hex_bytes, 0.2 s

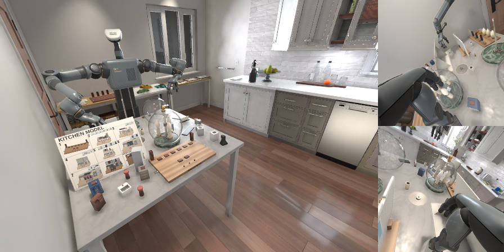R -625 469 931, 0 99 14, 100 -1 5, 64, tips 16 6 124, 27 86 125, 6 87 125, -13 41 66. L -141 323 1268, 1 100 -2, 60 1 80, 66, tips 16 -6 124, 27 -88 125, 6 -88 125, -13 -40 67. Base. Camera 1524, -2 45 89, 100 5 0

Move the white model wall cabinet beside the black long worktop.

69875097D7FD83F8115588008008008008008008008008008008008008008008008008008004FC800800800800800800800800800800800800800800800
